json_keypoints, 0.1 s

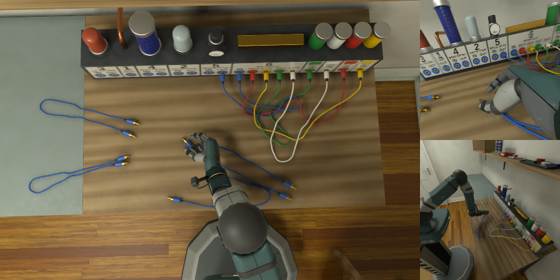R 503 317 42, 20 76 -61, 97 -25 1, 16, tips 15 25 125, 15 69 126, 6 43 74. Base. Camera 366 235 1276, 13 2 -99, 19 -98 1
{"arm": {"points": [478.6, 225.8, 115.8, 485.4, 321.8, 41.9, 520.1, 312.9, 42.3], "thumb": [15.4, 25.0, 124.7], "index": [15.0, 68.6, 125.5], "middle": [6.3, 43.1, 74.2]}, "base": [0.0, 0.0, 0.000]}

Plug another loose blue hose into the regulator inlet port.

{"arm": {"points": [477.9, 226.2, 114.9, 484.8, 322.1, 40.9, 519.5, 313.1, 41.2], "thumb": [15.6, 24.9, 124.7], "index": [15.7, 69.2, 125.5]}, "base": [0.1, 0.0, 0.000]}
